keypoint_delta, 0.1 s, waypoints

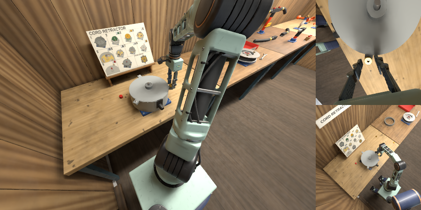R 93 457 570, 1 100 0, -41 1 91, 44. Base. Camera 1461, 0 77 64, 100 0 0

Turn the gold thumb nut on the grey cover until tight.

R500500500492500526507500474 B500500500
